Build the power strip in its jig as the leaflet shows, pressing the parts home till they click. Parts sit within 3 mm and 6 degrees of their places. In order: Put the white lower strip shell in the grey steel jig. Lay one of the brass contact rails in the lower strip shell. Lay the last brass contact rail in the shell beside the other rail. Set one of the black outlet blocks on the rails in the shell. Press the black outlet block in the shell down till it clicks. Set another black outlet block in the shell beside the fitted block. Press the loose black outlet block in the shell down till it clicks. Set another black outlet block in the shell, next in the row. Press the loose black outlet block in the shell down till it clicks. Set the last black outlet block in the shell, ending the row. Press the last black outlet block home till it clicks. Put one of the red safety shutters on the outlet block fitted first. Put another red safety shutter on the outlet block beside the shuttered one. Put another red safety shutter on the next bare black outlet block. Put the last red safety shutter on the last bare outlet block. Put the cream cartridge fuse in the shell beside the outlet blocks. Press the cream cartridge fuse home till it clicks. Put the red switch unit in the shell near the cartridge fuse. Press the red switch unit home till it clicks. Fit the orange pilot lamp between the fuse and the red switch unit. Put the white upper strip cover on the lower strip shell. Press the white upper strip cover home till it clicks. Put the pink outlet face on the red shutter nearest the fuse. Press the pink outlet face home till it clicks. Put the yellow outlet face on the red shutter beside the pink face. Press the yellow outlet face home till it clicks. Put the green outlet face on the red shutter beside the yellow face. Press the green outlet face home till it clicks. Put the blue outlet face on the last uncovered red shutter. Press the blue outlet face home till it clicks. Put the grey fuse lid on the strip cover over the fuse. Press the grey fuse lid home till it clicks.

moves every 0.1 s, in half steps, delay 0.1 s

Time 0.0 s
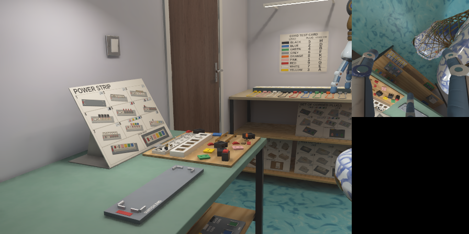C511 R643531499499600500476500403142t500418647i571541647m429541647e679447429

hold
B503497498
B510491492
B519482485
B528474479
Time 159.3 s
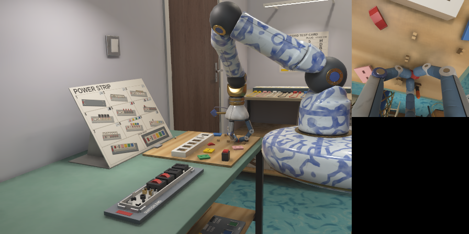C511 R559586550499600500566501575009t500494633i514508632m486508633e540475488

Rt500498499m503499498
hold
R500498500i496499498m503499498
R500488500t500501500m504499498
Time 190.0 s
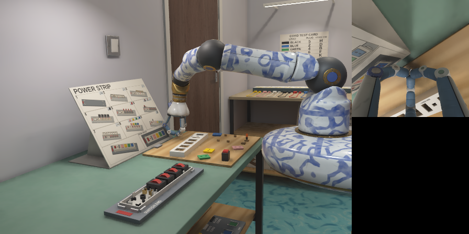C511 R498583574488599502599513490003t500488632i506505632m493505632e531500498

R500466498
R500482500
hold
hold
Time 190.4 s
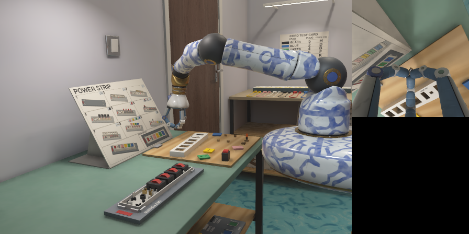C511 R498576573488599502599512490003t500488632i506505632m493505632e532496497

hold
R499490486
R496484468e496492468
R492484435500496498500
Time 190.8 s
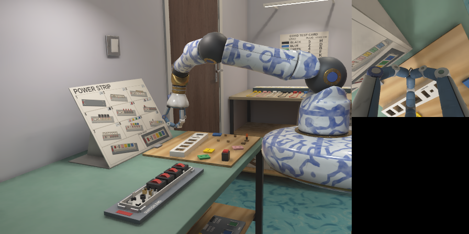C511 R498574572488599502599513490003t500488632i506505632m493505632e532496497

R489492411500490498500
R488496397498482498500
R487498391498474496500e507482414
R487500391498470496500e511486415
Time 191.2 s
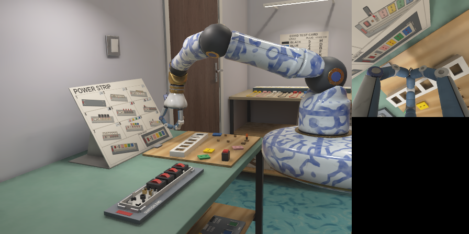C511 R496573553488599500599512499003t500488632i506505632m493505632e532491482

R487500389500468496500e515486419
R487500391500470496500e519486423
R487500391500470496500e523486425
R487500391498470496500e526488429
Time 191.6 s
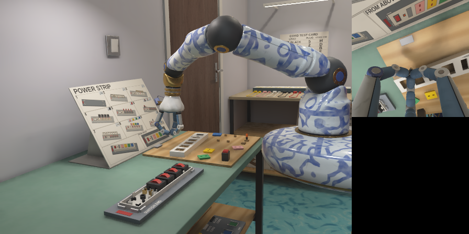C511 R493573532491600499598510519003t500488632i506505632m493505632e535488464

R487498391498468496500e528490434
R486498393500468496500e530492436
R487500391500470496500e532494438
R487500391500470496500e534496442
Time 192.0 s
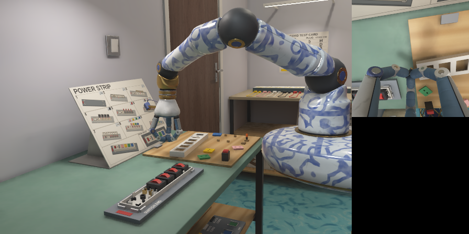C511 R490573506494600498590507544003t500488632i506505632m493505632e541486448

R487500391500470496500e533498446
R487500391500470498500e533500450
R487500391500470498500e533502454
R487500391500468498500e533504456
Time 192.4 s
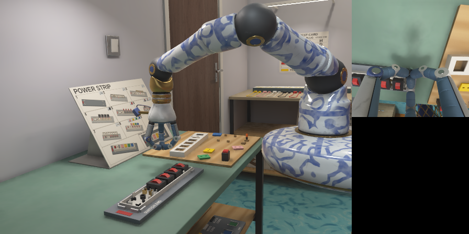C511 R487573483496600497578504562003t500488632i506505632m493505632e548485436

R487500391502468498500
R487500389502470498500
R487500391500470498500
R487500391500472498500e520514471
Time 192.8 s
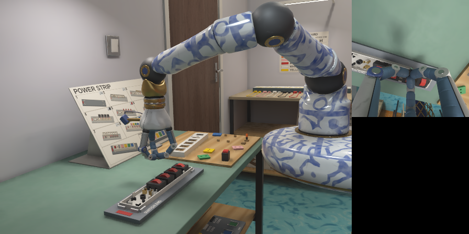C511 R485573459499600499562502579003t500488632i506505632m493505632e555486427

R486500397500476498500t500504498i496496496m505496497e518520473
R489506409500484498500i495496496m506496496
R492512427500492500500t500505497i494495495m506495495
R493518447
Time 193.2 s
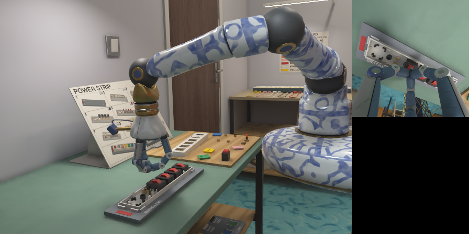C511 R482574439500600500549500587003t500488632i506505632m494505632e558490422

R496522464
R497522482
R498520492
R500512500
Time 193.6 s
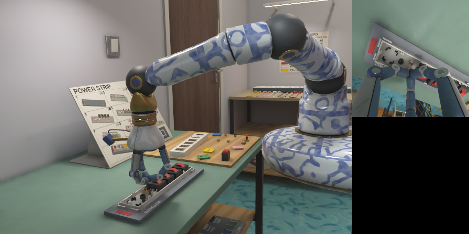C511 R481578432500600499549500587003t500488632i506505632m494505632e559494420

hold
hold
hold
R500504500
R500508500
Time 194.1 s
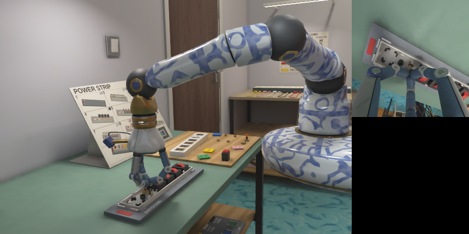C511 R481579432500600499549501587003t500488632i506505632m494505632e558494420

R500510500
R500510500500500502500
R500508500
R500508500
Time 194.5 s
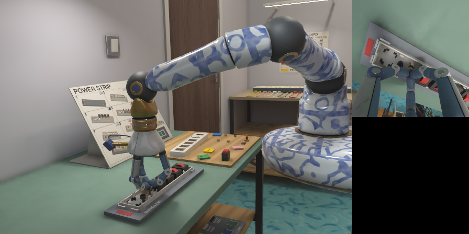C511 R481581432500600499549501587003t500488632i506505632m494505632e558495420

R500506500
R500504500
hold
R500502500
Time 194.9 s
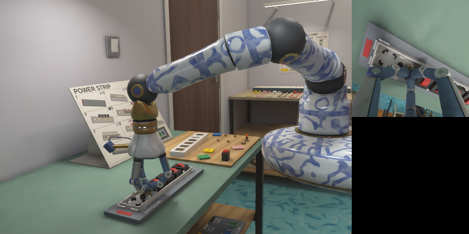C511 R481582432499600499549501587003t500488632i506505632m494505632e558495420

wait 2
Rt500504498i495496495m505496496
Rt500501499i500499498m500499498
Rt500498501i505502500m495501500
Rt500497501i507503500m493502501
Ri506502501
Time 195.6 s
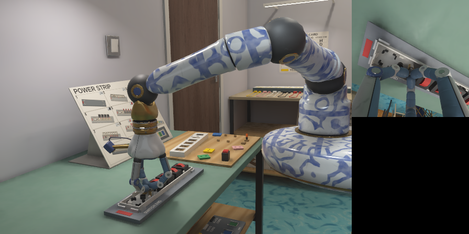C511 R481583432499600499549501587004t500488631i507505632m493506631e558496420

Rt500498501
R500496500500498500500m497502501
R500486500i502501501
R498482496500498500500t500501499i500501500m500501500
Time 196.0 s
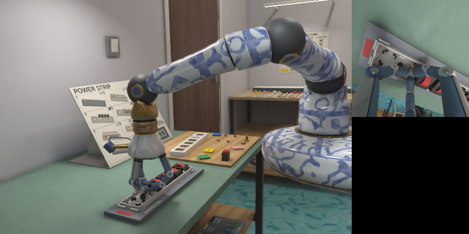C511 R481583432499600499549501587013t500485633i512507632m488507632e558495420

R495490488t500503498i497498498m504498498e500506498
R493500486t500503500i498499500m502499500
R494508492t500501500i499499500
R500512500t500502499i497498498m502498498
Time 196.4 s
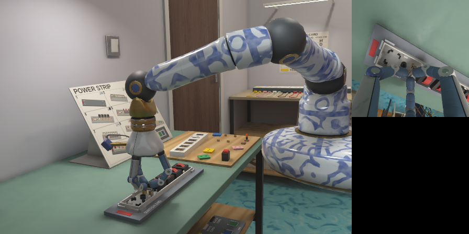C511 R480581430499600499548501588010t500487632i511507632m489507632e558496420

R500514502t500499500i500500501m500499500
R500516500t500501499i498499499m502499499
R500518500t500503498i496498498m504498498
R500516500t500505497i495497497m506497497
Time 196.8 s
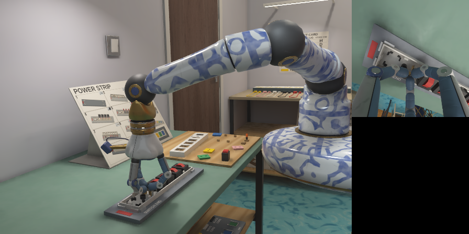C511 R480583430499600499548501588007t500487632i509505630m490505630e558497420

Rt500504499i497498499m504498499
R500504498i497499500
R500494498t500500501i499501502m501500502
R500482498t500499502i501501503m499501503
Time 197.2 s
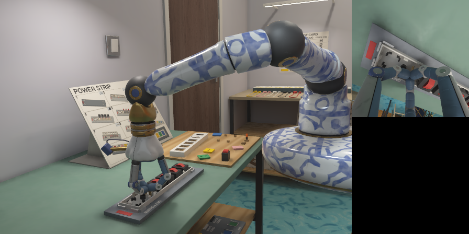C511 R480583430499600499548501588001t500491630i507503628m492504628e558497420

R500470500t500498502i502502503m498502503
R500466500502500498500t500492501i508505502m493505502
R500466500t500487501i512507502m489507502
R500472500t500484502i515509501m486508501
